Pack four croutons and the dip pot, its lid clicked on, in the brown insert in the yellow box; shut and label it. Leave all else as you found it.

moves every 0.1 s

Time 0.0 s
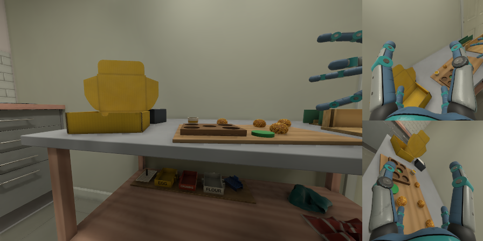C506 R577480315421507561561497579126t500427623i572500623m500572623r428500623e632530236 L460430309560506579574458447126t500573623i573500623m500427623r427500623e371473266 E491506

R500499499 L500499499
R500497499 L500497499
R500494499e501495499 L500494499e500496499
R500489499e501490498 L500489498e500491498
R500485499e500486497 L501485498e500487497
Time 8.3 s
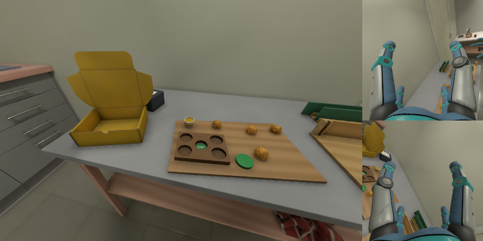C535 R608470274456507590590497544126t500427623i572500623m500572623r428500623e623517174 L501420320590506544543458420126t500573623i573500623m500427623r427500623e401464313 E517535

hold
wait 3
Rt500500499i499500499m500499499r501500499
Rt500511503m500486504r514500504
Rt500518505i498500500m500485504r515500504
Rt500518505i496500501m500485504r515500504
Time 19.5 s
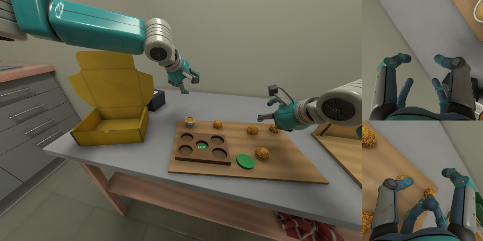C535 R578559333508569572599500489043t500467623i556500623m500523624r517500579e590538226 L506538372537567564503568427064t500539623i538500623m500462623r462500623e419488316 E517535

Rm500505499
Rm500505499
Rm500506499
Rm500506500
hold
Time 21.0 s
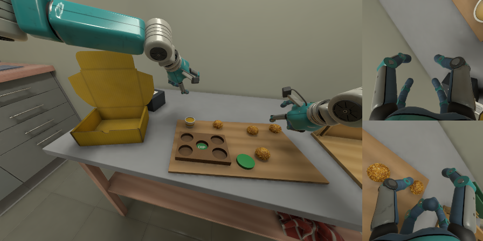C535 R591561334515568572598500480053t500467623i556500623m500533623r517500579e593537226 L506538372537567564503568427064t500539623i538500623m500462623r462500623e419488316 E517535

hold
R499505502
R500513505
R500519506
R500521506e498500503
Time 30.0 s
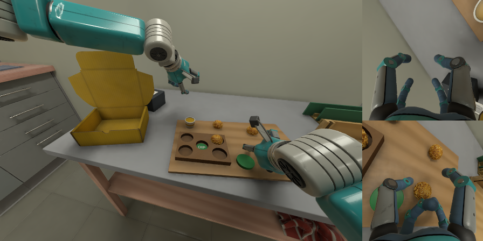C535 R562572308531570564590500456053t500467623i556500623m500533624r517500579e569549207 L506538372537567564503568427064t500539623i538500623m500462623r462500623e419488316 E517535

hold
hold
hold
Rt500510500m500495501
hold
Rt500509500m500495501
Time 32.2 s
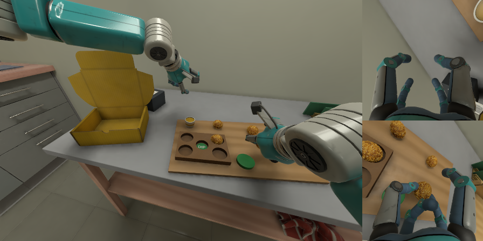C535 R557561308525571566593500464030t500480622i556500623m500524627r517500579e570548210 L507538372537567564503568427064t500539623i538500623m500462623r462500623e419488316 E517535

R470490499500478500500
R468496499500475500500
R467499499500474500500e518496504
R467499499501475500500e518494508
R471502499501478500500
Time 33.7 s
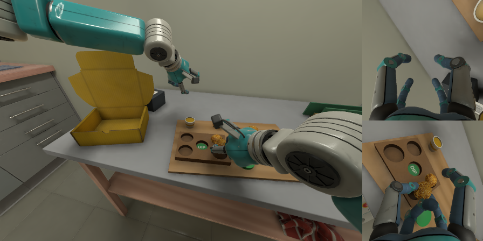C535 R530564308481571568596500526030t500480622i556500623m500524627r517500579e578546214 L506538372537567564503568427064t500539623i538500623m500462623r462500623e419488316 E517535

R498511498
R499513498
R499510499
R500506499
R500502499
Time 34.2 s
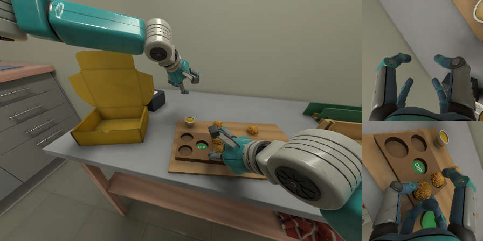C535 R530570307481571568596500526030t500480622i556500623m500524627r517500579e578547212 L507538372537567564503568427064t500539623i538500623m500462623r462500623e419488316 E517535

hold
hold
Rt500490500m500507500
Rt500492499m500506500
Rt500492499
Rt500492501m500505499
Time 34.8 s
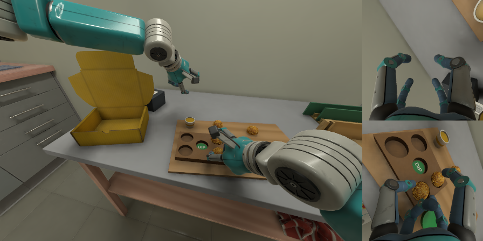C535 R530570307481571568596500526043t500472621i556500623m500529627r517500579e578547211 L506538372537567564503568427064t500539623i538500623m500462623r462500623e419488316 E517535

Rt500495502m500505499
Rm500505499
Rm500505499
Rm500503499
Rm500501498
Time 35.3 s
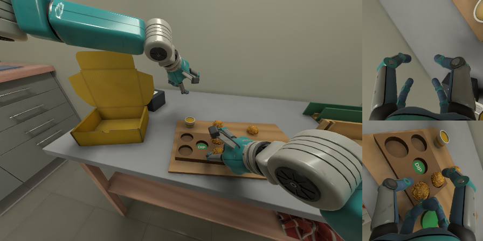C535 R530570308481571568596500526054t500467623i556500623m500535625r517500579e578547211 L506538372537567564503568427064t500539623i538500623m500462623r462500623e419488316 E517535

hold
Rm500498498
hold
R500498500
R500494500
R501489500
R505483503500501500500e505497508
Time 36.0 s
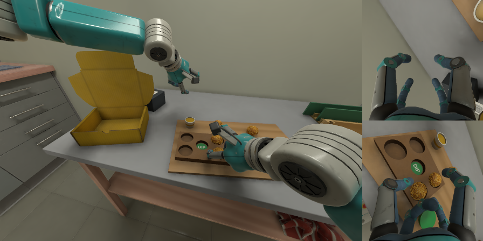C535 R530567308481571568596500526052t500467623i556500623m500533623r517500579e578547212 L506538372537567564503568427064t500539623i538500623m500462623r462500623e419488316 E517535

R512480507500502499500e509495511
R522483514500504500500
R531489519500506500500
R536494523501508500500
R538498525501509500500
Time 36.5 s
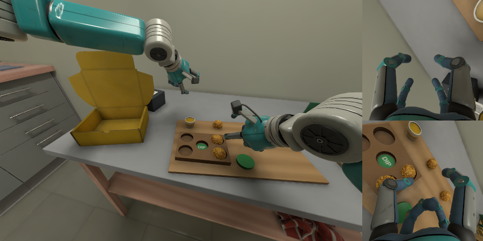C535 R546561318489570571599500516052t500467623i556500623m500533623r517500579e583544218 L506538372537567564503568427064t500539623i538500623m500462623r462500623e419488316 E517535

R539500525501510500500e510494512
R539500524501511500500
R537499523501510500500
R532499521501509500500
R524499515500506500500
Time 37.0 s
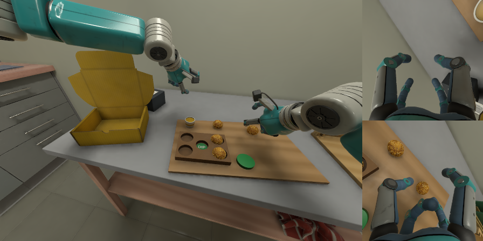C535 R566561330502569572600500497052t500467623i556500623m500533623r517500579e586540224 L507538372537567564503568427064t500539623i538500623m500462623r462500623e419488316 E517535

R514499509500504500500
R507499504
hold
hold
hold
R499505502
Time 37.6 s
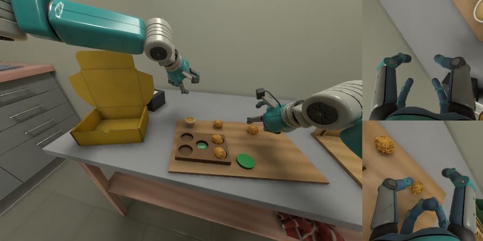C535 R569561332503569572600500495052t500467623i556500623m500533623r517500579e587539226 L506538372537567564503568427064t500539623i538500623m500462623r462500623e419488316 E517535

R499512505
R499519506
R499521506e497499502
R500517503
R500510500
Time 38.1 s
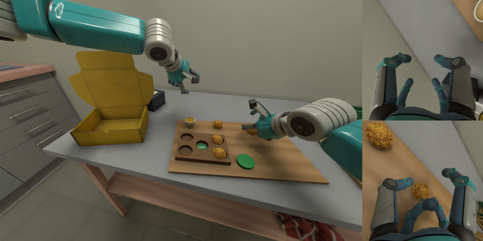C535 R569570335503569572600500495052t500467623i556500623m500533623r517500579e585540227 L506538372537567564503568427064t500539623i538500623m500462623r462500623e419488316 E517535

R499505499
hold
R500499499
hold
Rt500508501m500494501
Rt500510501m500495501
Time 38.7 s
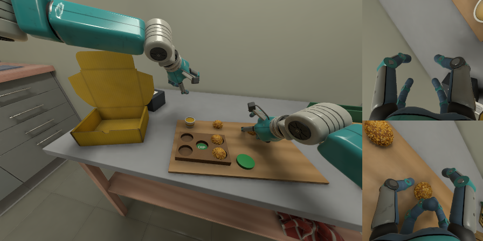C535 R569572335503569572600500495046t500471623i556500623m500531624r517500579e584540227 L506538372537567564503568427064t500539623i538500623m500462623r462500623e419488316 E517535

Rt500509500m500495501
Rm500495501
Rm500495501
Rt500501500m500495501
Rm500495501
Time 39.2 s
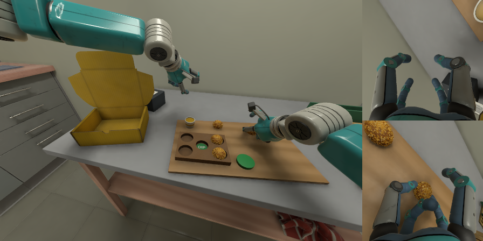C535 R569572335503569572600500495034t500477624i556500623m500525626r517500579e584540227 L506538372537567564503568427064t500539623i538500623m500462623r462500623e419488316 E517535

Rt500502500m500495501
Rt500503499
Rt500504498m500493499
Rt500505498
Rt500505498
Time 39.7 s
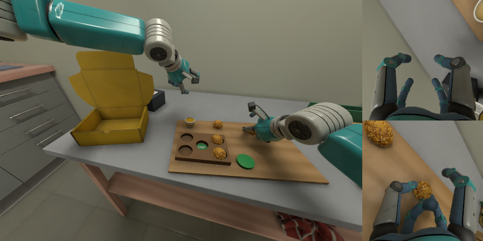C535 R569572335504569572600500495032t500478623i556500623m500524627r517500579e584540227 L506538372537567564503568427064t500539623i538500623m500462623r462500623e419488316 E517535

Rt500505498
R500498500
R500494500
R499489499
R496478499
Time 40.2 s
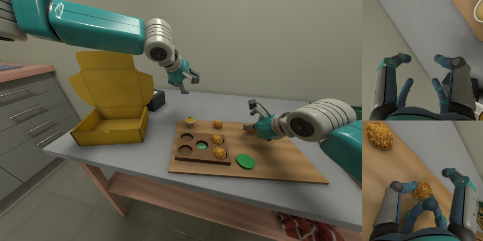C535 R569569335503569572600500495031t500479623i556500623m500524627r517500579e585540227 L506538372537567564503568427064t500539623i538500623m500462623r462500623e419488316 E517535

R492471498500499500500
R480473496500496500500
R469480494500494500500e496499505
R459488493501492500500e492501504
R453494492501490500500e487502503
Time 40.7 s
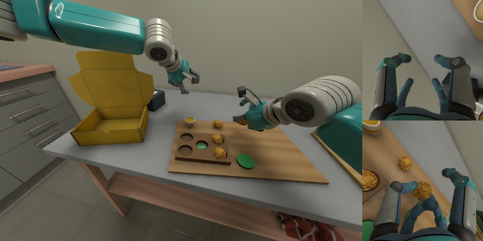C535 R553559333496569573600500506031t500479623i556500623m500524627r517500579e583539229 L507538372537567564503568427064t500539623i538500623m500462623r462500623e419488316 E517535

R450498491500489500500e484502503
R450498491500489500500e484502504
R451498491500489500500e484501505
R451498491500489500500e483500506
R450498491500489500500e482499506
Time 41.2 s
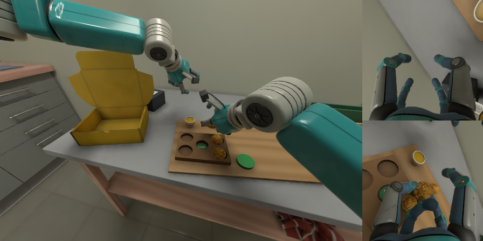C535 R525559329481569570596500526031t500479623i556500623m500524627r517500579e573540232 L506538372537567564503568427064t500539623i538500623m500462623r462500623e419488316 E517535

R452499491500489500500e482499506
R459503492500491500500e484499505
R468506494500494500500
R479505496501496501500
R489504497
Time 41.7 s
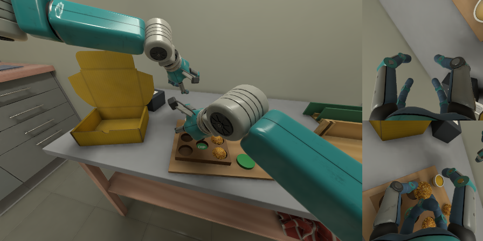C535 R507562326472568567592500538031t500479623i556500623m500524627r517500579e565539234 L507538372537567564503568427064t500539623i538500623m500462623r462500623e419488316 E517535

R497503499
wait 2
R500498499
R500499499
R500503499
R500508499
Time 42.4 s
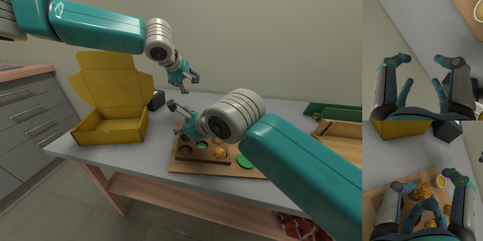C535 R506563326472568567592500538031t500479623i556500623m500524627r517500579e564540234 L506538372537567564503568427064t500539623i538500623m500462623r462500623e419488316 E517535

R499511499
R499512499
R500509499
R500506499
R500502499500500499500
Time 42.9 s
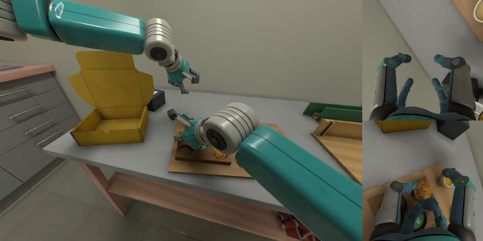C535 R506569326472568567592500538031t500479623i556500623m500524627r517500579e564541232 L506538372537567564503568427064t500539623i538500623m500462623r462500623e419488316 E517535

hold
hold
Rt500490500m500507500
Rt500492499m500506500
Rt500493498m500506500
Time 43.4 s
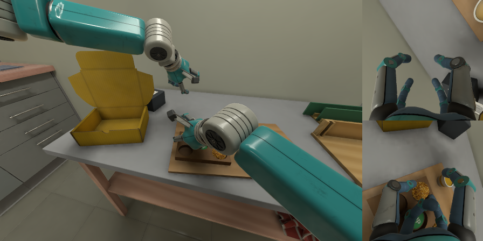C535 R506569326472569567592500538041t500473623i556500623m500527627r517500579e564541232 L506538372537567564503568427064t500539623i538500623m500462623r462500623e419488316 E517535

Rt500492500m500505499
Rt500495501m500505499
Rm500505499
Rt500500501m500505499
Rm500503499
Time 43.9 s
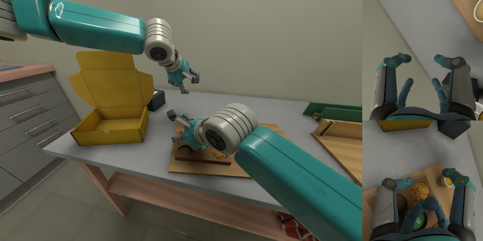C535 R506569326472569567592500538054t500466623i556500623m500534626r517500579e564541232 L506538372537567564503568427064t500539623i538500623m500462623r462500623e419488316 E517535

Rm500501498
Rm500499498
Rm500498498
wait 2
R500494499
R501489500
